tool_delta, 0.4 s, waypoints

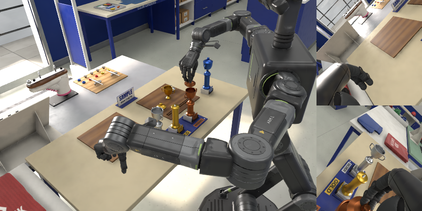R 120 673 1170, -4 100 -4, -64 -6 -77, 8, tips 15 33 124, 24 56 126, 6 55 125, -10 43 56, -22 42 51. L -166 630 594, 0 100 -1, 58 0 -82, 65, tips 15 -7 124, 24 -87 126, 6 -87 125, -10 -40 66, -21 -39 60. Base. Camera 926, -3 58 82, 100 6 0

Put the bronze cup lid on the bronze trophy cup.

R508501521500501500492t501512497i498493497m500497499r500499500l501500500 L500500500500500500501t500500500i500499500m500500500r500500499l501500499 B500500500
